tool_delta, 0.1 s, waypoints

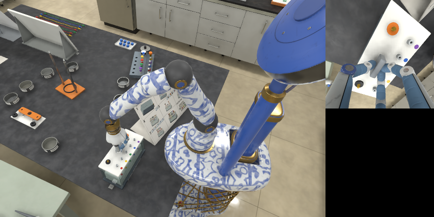R -171 939 511, 6 100 -2, 91 -6 -41, 8, tips 0 -17 146, 6 7 143, -6 7 142. Base. Camera 1924, 3 78 63, 100 -4 0

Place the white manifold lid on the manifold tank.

R500501500499500500492t500520489i486487488m514488489 B500500500
